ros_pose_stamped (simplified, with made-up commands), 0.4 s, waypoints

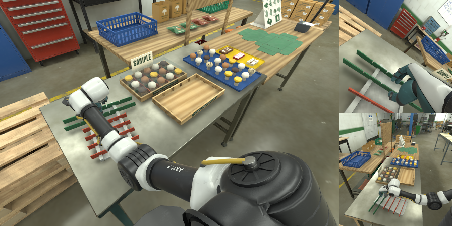R 671 -193 910, 3 -1 -100, 98 -21 3, 27, tips 15 26 124, 24 67 126, 6 68 125, -10 40 66, -21 39 59. Base. Head -43 46. Camera 64 -58 1471, 49 -47 -73, -68 -73 2
pose: {position: {x: 0.6711, y: -0.1928, z: 0.9105}, orientation: {x: 0.779, y: 0.627, z: 0.007, w: 0.011}}
gripper: {position: 0.0265}
thumb: {thumb_x: 0.0150, thumb_y: 0.0259, thumb_z: 0.1245}
index: {index_x: 0.0239, index_y: 0.0671, index_z: 0.1255}
middle: {middle_x: 0.0064, middle_y: 0.0678, middle_z: 0.1255}
ring: {ring_x: -0.0099, ring_y: 0.0398, ring_z: 0.0664}
little: {little_x: -0.0214, little_y: 0.0391, little_z: 0.0594}
base: {forward: 0.0000, left: 0.0000, turn_left: 0.000}
head: {pan: -0.751, tilt: 0.800}

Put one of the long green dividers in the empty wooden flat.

pose: {position: {x: 0.6716, y: -0.1933, z: 0.9053}, orientation: {x: 0.779, y: 0.627, z: 0.008, w: 0.012}}
gripper: {position: 0.0234}
thumb: {thumb_x: 0.0151, thumb_y: 0.0278, thumb_z: 0.1240}
index: {index_x: 0.0238, index_y: 0.0662, index_z: 0.1250}
middle: {middle_x: 0.0064, middle_y: 0.0661, middle_z: 0.1250}
ring: {ring_x: -0.0099, ring_y: 0.0399, ring_z: 0.0663}
little: {little_x: -0.0214, little_y: 0.0391, little_z: 0.0598}
base: {forward: -0.0001, left: 0.0000, turn_left: 0.000}
head: {pan: -0.748, tilt: 0.800}
